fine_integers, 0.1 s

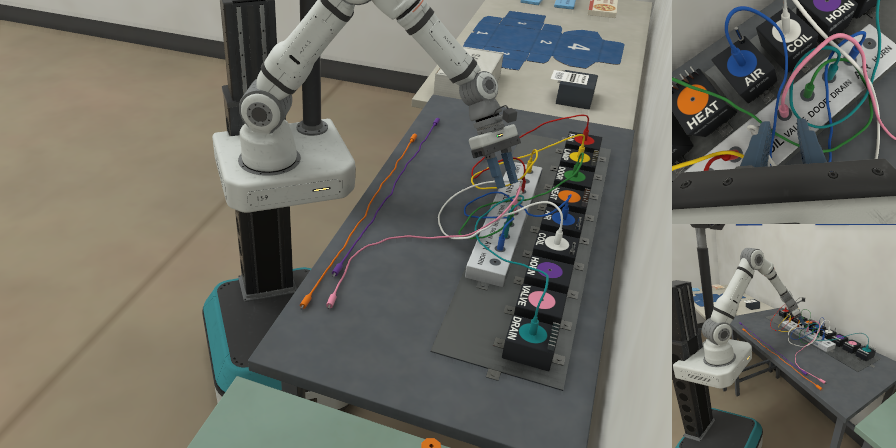R 420 500 109, 57 17 -81, 28 -96 0, 29. Base. Camera 1651 -252 994, -78 21 -59, 26 96 0
41950,49957,10889,-28757,-4127,-9377,2940,0,0,0

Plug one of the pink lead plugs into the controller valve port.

39905,48615,15291,-28755,-4629,-8873,2944,0,2,-2
